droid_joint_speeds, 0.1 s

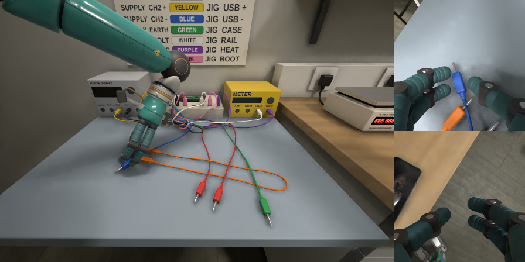R joints 74 85 -57 108 -101 98 -21, 451 -420 230, 14 -31 -94, -51 -84 20, 19, tips 0 -19 146, 12 18 147, -12 17 147. L joints 80 48 -95 72 -73 100 82, 384 296 26, -62 23 -75, 62 73 -28, 19, tips 0 18 146, 12 -18 146, -12 -18 147. Torso joints 484. Base. Head 24 31. Camera 190 37 263, 78 35 -52, 41 -91 0

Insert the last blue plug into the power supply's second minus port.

[0.00, 0.00, 0.00, 0.00, 0.00, 0.00, 0.00, 0.85, 0.000, 0.000, 0.000, 0.000, 0.000, 0.000, 0.000, 0.000, 0.000, -0.04, -0.04, -0.01, -0.05, -0.02, -0.04, -0.02, 0.85, 0.000, 0.000, 0.000, 0.000, 0.000, 0.000, 0.000, 0.000, 0.000, 0.000, 0.000, 0.000, 0.00, 0.00, 0.00]
